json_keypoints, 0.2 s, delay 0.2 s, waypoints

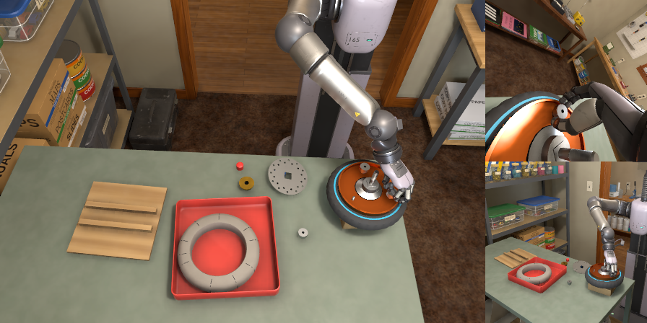R 587 50 123, -1 0 -100, 76 65 -1, 27, tips 12 19 104, 20 59 105, 5 59 105, -8 34 55. Base. Camera 1128 -301 984, -58 -3 -81, -5 100 0
{"arm": {"points": [588.3, 50.0, 242.7, 569.2, 34.2, 123.0, 605.3, 65.0, 122.5], "thumb": [12.4, 19.0, 104.0], "index": [20.4, 59.0, 105.3], "middle": [5.3, 59.1, 105.3], "ring": [-8.3, 34.2, 55.0]}, "base": [0.0, 0.0, 0.000]}

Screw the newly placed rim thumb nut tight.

{"arm": {"points": [588.6, 47.7, 242.7, 580.4, 24.9, 122.8, 597.3, 69.5, 122.7], "thumb": [12.3, 18.8, 104.0], "index": [20.4, 58.8, 105.3], "middle": [4.9, 58.8, 105.3], "ring": [-8.3, 34.2, 54.6]}}
